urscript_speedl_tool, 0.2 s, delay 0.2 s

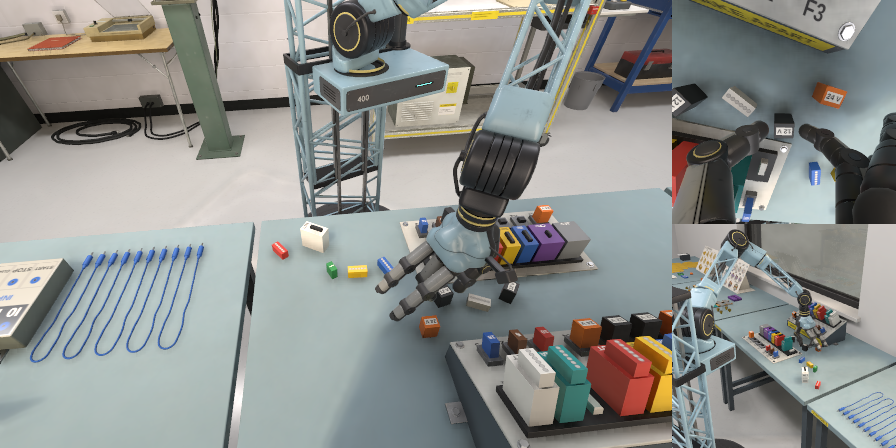R 197 539 392, -7 100 -2, -94 -7 -33, 40, tips 0 -33 176, 30 125 157, 0 31 178, -30 124 157. Camera 585, -2 68 73, 100 3 0

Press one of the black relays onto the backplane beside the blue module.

speedl(in_tool([-0.001, 0.002, 0.007, 0.00, 0.00, 0.00]), a=5)
rq_move(195)
set_thumb([0.000, 0.000, 0.000])
set_index([0.000, 0.000, 0.000])
set_middle([0.000, 0.006, 0.005])
set_ring([0.000, 0.006, 0.000])
